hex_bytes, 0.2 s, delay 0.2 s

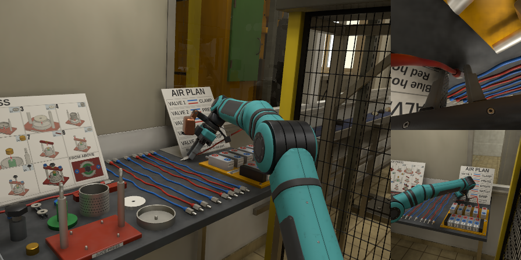R -2 379 1209, -54 83 -11, 20 0 -98, 25. Base. Camera 402, 1 22 97, 100 -4 0

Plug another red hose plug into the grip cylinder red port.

8008008007FA7FD804FFF800800800
